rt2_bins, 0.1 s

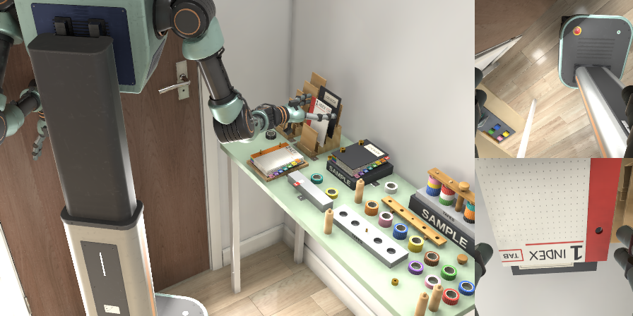R 511 -546 168, 66 -74 -14, 75 67 1, 118, tips 0 -68 146, 12 66 147, -12 67 147. L 140 242 139, -1 1 -100, -2 -100 -1, 126, tips 0 75 145, 12 -74 147, -12 -74 147. Base. Camera -1242 -590 1206, 80 15 -58, 17 -98 -2

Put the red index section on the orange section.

0 128 128 128 128 128 128 16 128 128 128 128 128 128 128 128 128 128 128 128 128 128 128 0 128 128 128 128 128 128 128 128 128 128 128 128
